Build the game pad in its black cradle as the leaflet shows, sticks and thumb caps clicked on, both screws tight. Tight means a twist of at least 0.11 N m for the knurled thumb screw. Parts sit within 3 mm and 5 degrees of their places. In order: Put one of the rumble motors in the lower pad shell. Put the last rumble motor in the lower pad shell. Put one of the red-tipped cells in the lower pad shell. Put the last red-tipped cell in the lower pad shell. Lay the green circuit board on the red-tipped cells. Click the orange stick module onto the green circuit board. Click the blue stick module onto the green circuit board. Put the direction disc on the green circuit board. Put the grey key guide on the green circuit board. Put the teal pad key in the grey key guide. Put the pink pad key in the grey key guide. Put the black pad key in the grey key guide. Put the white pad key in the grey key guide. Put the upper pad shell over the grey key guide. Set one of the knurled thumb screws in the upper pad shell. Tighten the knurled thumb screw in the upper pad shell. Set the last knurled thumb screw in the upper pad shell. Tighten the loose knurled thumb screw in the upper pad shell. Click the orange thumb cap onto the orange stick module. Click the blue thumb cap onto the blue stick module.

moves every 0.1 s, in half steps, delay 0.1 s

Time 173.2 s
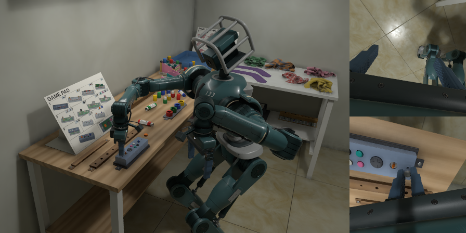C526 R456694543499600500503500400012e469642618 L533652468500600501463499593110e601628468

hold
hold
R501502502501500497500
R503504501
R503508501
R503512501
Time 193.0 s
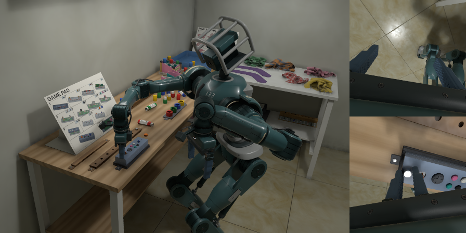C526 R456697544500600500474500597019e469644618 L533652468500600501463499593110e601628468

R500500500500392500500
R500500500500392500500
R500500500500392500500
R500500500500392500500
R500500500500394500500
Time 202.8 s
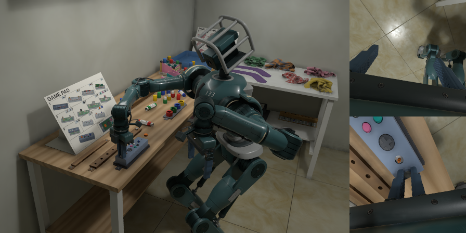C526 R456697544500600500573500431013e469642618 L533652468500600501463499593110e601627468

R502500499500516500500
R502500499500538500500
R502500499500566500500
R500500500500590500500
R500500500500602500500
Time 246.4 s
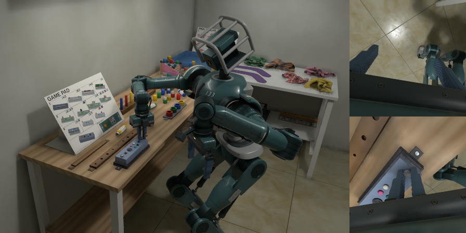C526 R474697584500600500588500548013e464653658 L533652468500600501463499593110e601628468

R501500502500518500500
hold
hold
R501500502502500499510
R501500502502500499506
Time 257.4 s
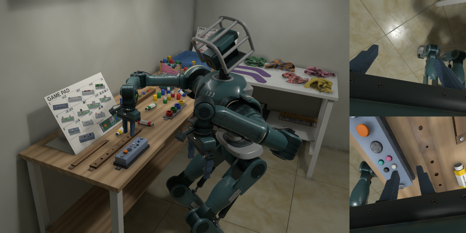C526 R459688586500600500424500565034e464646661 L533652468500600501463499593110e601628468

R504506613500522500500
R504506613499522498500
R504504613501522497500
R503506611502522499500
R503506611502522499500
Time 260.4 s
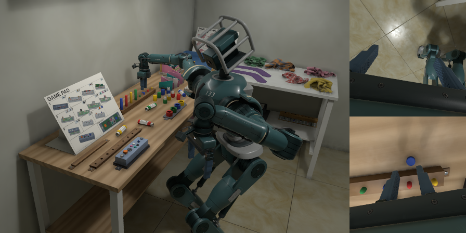C526 R459702760500600500538500592034e525637725 L533652468500600501463499593110e601627468

R499518503
hold
R499500498503500501500
hold
R500500500500500500500
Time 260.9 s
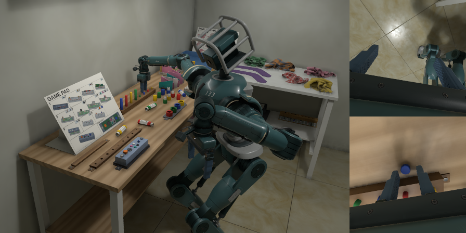C526 R459704760500600500541500591034e525637725 L533652468500600501463499593110e601627468

hold
hold
R497504495
R494508494
R495514496
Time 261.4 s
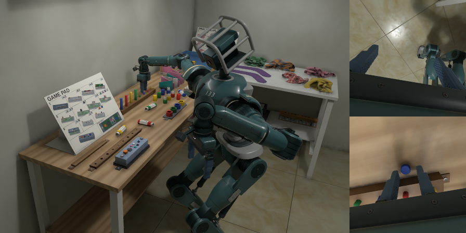C526 R459705760500600500541500591034e525638725 L533652468500600501463499593110e601627468

R497516499
R500514500
R500510500
hold
R500502500
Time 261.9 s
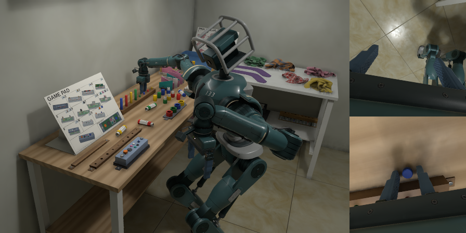C526 R458708760500600500541500591034e524638724 L533652468500600501463499593110e601627468

R500500500500500500466
hold
hold
hold
hold
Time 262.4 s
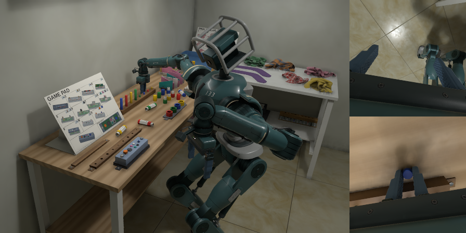C526 R458708760500600500541500591019e524638724 L533652468500600501463499593110e601627468

hold
R501484497500494500500
R501466494500486500500
R504444479500480500500
R503432458500476500500
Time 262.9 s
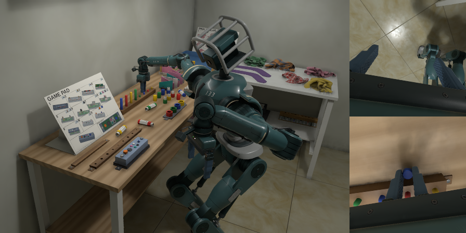C526 R459701758500600500533500595019e526637725 L533652468500600501463499593110e601627468

R504436439500476500500e538494505
R506450421500476500500
R506464407499476498500
R506476395499476498500
R506486388499476498500
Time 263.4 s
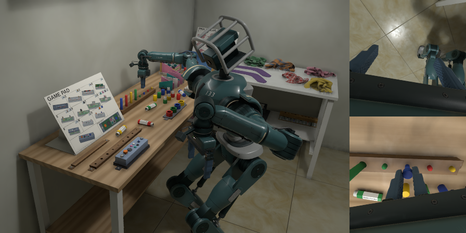C526 R460689736500600501510499599019e535634726 L533652468500600501463499593110e601627468

R508492387497476499500e507502500
R507498385497476499500e503508501
R505500386497476499500e493504500
R505500386499476498500e481504500
R505500386499476498500
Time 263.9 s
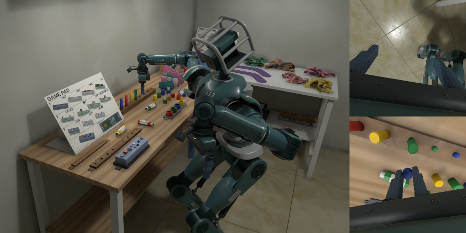C526 R462688706500600501488499599019e535635726 L533651468500600501463499593110e601628468

R506498388498476501500
R506500388498474501500
R506500388499474498500
R506498388499476498500
R506498388500476500500
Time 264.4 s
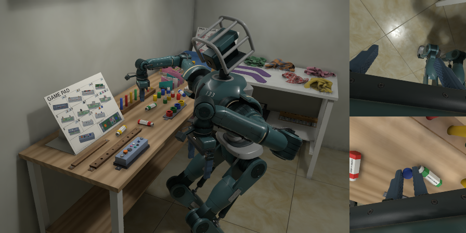C526 R464687672500600500463500593019e522637724 L533652468500600501463499593110e601628468

R506498391500476500500
R505500389500476500500
R506500391499476498500
R505498389500476500500e400520444
R505498389500476500500e401512434
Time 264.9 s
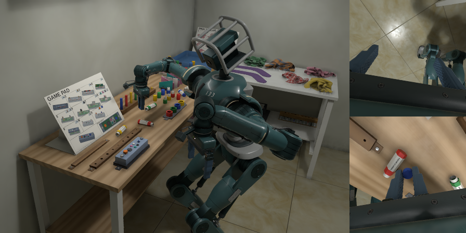C526 R466687645500600500445500584019e497643713 L533651468500600500463499593110e601627468

R505498389500476500500e406514424
R505498389500476500500e411516412
R505498389498476501500
R505498389498476501500
R505498389500476500500
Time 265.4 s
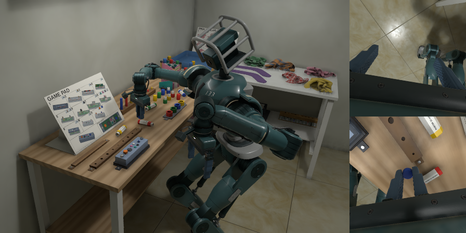C526 R468686611500600500426500567019e474646688 L533652468500600500463499593110e601627468

R506498388500474500500
R506498388498476501500e458494394
R505498389497476499500e469474399
R504502399499476498500e478474408
R503504414498476501500
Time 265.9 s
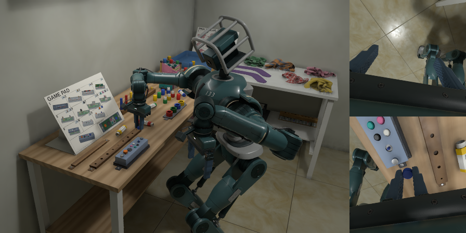C526 R470686585501600501414500551019e463643659 L533651468500600500463499593110e601627468

R502512442498482501500
R501516471498488501500
R501514490
R499504498500498500500
hold
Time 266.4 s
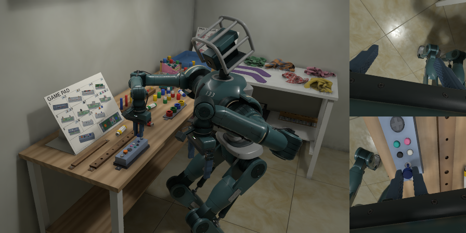C526 R471689577500600500409500542019e463644651 L533652468500600501463499593110e601628468

hold
R501520502
R498538501
R498534501
R500518500
R500512500
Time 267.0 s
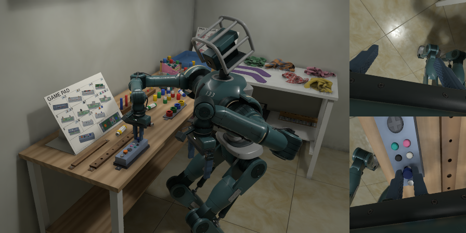C526 R470694577500600500409500542019e463647652 L533652468500600501463499593110e601628468

R500510500
R500504500
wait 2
R500508500
R500512500
R500516500
R500522500
R500526500
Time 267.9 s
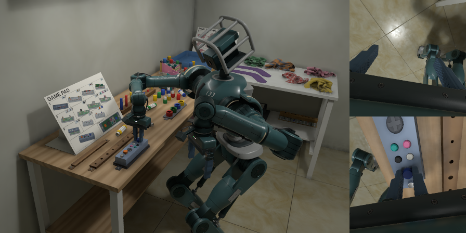C526 R471696577499600500409500542019e463648652 L533651468499600500463499593110e601628468

R500528500
R498528501
hold
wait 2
R500516500
R500508500
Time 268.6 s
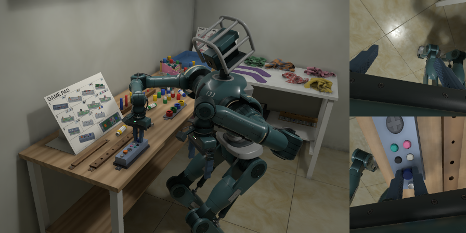C526 R470696577499600500409500542019e463648652 L533652468500600501463499593110e601628468

R500500500
R500492500
hold
R500494500
hold
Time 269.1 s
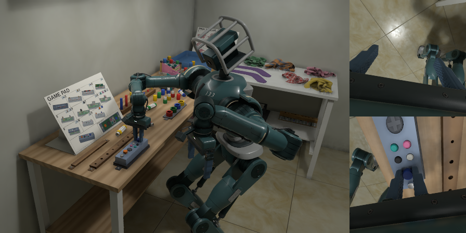C526 R470696577500600500409500542019e463647652 L533651468500600501463499593110e601628468

hold
hold
R500502500
R500506500500500500510
R500506500500500500506
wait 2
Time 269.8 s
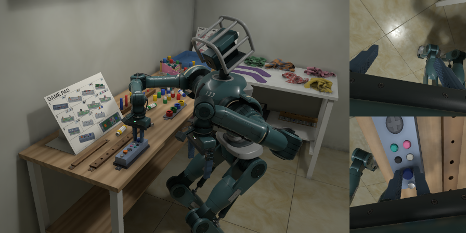C526 R470696577500600500409500542025e463648652 L533651468500600501463499593110e601628468

R501498502
R501482502
R500464500500500500535
R499446498
R501434497
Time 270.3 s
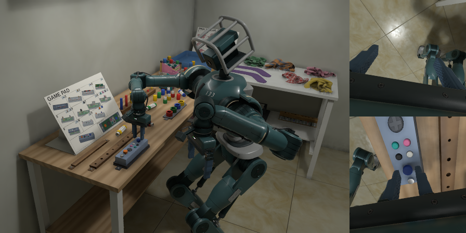C526 R470687577500600500409500542043e463644651 L533652468500600501463499593110e601628468

R499434487e500458481
R497438472e501444471
R497442464500500500500e503444467
R496444467e506450471
R497466480e505470481
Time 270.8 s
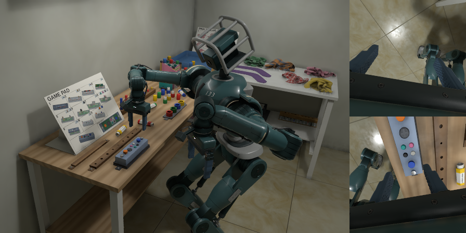C526 R470673570500600500409500542060e463631644 L533652468500600501463499593110e601628468

Re502488492
hold
hold
hold
hold
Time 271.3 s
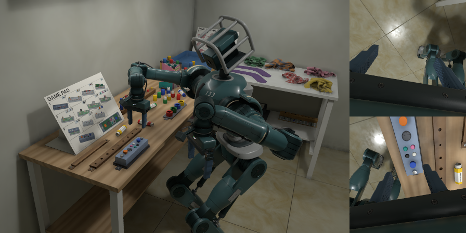C526 R470671569500600500409500542060e464630644 L533652468500600501463499593110e601628468

hold
hold
hold
hold
hold
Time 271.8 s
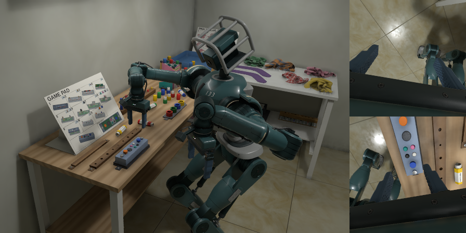C526 R470671569500600500409500542060e464630644 L533652468500600501463499593110e601628468

done
